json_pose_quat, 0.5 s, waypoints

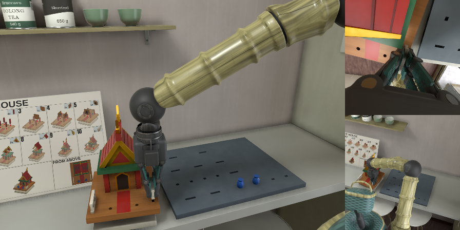R 557 204 106, 0 0 -100, -7 -100 -1, 7. Camera -17 289 535, 90 -23 -36, -25 -97 -2
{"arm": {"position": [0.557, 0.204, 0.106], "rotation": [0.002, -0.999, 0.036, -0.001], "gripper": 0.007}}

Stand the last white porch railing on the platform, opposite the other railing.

{"arm": {"position": [0.555, 0.204, 0.092], "rotation": [0.000, -0.999, 0.039, -0.001], "gripper": 0.000}}
